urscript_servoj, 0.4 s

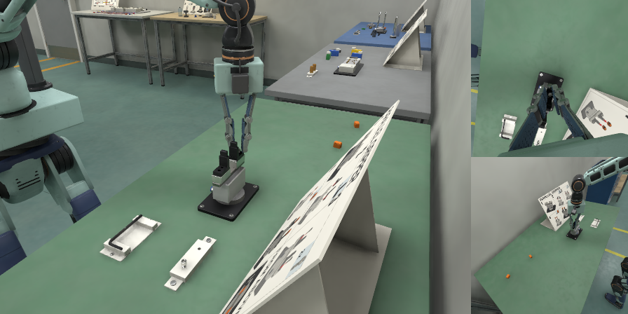R joints -15 47 16 70 -13 65 -100, 590 249 121, 0 0 -100, 74 67 0, 15. Torso joints 386. Base. Camera 995 -299 455, -53 70 -48, 80 60 0
servoj([-0.2600, 0.8212, 0.2827, 1.2241, -0.2334, 1.1262, -1.7466])
rq_move(227)
set_torso([0.386])
set_base([0.000, 0.000, 0.0000])

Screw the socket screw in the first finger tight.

servoj([-0.3010, 0.8182, 0.2130, 1.2134, -0.1771, 1.1267, -1.4429])
rq_move(242)
